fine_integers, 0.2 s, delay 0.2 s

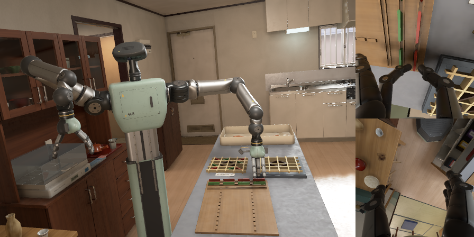R 444 -326 357, 0 0 -100, 0 100 0, 126, tips 0 -75 145, 23 74 147, 0 74 147, -23 74 147. L 368 548 61, 10 -5 -99, -90 42 -11, 12, tips 0 16 145, 23 -100 131, 0 -14 147, -23 -102 129. Base. Camera 1659 -128 687, -96 20 -20, 23 97 -11
44445,-32634,35669,0,-31399,-4,12610,0,-7530,14509,2303,7362,14674,0,7362,14674,-2303,7362,14674,36757,54839,6058,-16551,25949,-1501,1177,0,1554,14483,2303,-10027,13128,0,-1393,14679,-2303,-10224,12943,0,0,0

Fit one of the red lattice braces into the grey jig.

44442,-32614,35673,12,-31409,-15,12610,0,-7528,14510,2303,7360,14675,0,7360,14675,-2303,7360,14675,36950,54794,4593,-16529,26044,-1478,1148,0,1515,14450,2303,-10339,12823,0,-1403,14675,-2303,-10359,12893,2,-2,-3
